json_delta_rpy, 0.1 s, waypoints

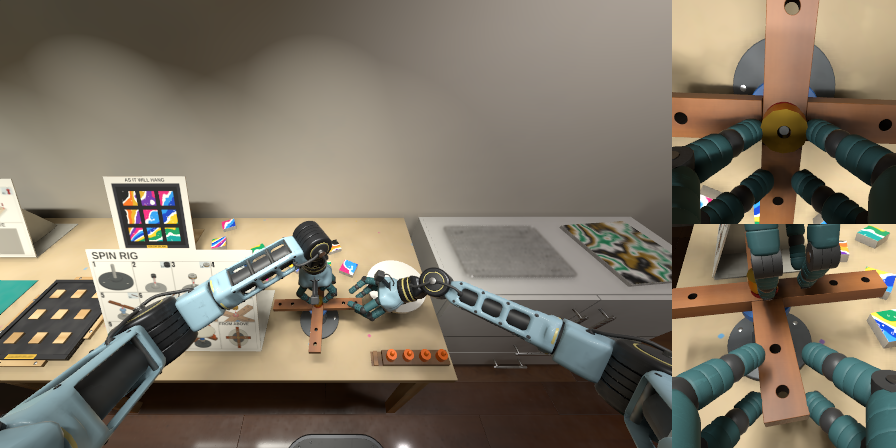R 449 -57 112, 12 81 -57, 99 -14 0, 22, tips 19 -19 131, 19 19 131, -19 20 131, -19 -20 131. L 464 52 121, 0 0 -100, -5 100 0, 24, tips 19 20 131, 19 -20 131, -19 -14 129, -19 13 129. Base. Head 0 43. Camera 136 -1 697, 73 0 -68, 0 -100 0

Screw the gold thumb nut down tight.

{"right": {"position": {"x": 0.2, "y": 0.7, "z": 0.4}, "rotation": {"roll": 0.0, "pitch": 0.0, "yaw": -0.2}, "grip": 0.21, "thumb": {"thumb_x": 0.0, "thumb_y": 0.0, "thumb_z": -0.1}, "index": {"index_x": 0.0, "index_y": -0.1, "index_z": 0.1}, "middle": {"middle_x": 0.0, "middle_y": -37.0, "middle_z": -21.0}, "ring": {"ring_x": 0.0, "ring_y": 37.0, "ring_z": -20.9}}, "left": {"position": {"x": -2.9, "y": -11.1, "z": -1.7}, "rotation": {"roll": 0.0, "pitch": 0.1, "yaw": -35.4}, "grip": 0.08, "thumb": {"thumb_x": 0.0, "thumb_y": -17.8, "thumb_z": -7.2}, "index": {"index_x": 0.0, "index_y": 26.3, "index_z": -11.1}, "middle": {"middle_x": 0.0, "middle_y": 16.9, "middle_z": -7.0}, "ring": {"ring_x": 0.0, "ring_y": -16.7, "ring_z": -7.3}}, "base": {"forward": -0.5, "left": -0.1, "turn_left": 0.0}, "head": {"pan": -0.7, "tilt": 0.1}}
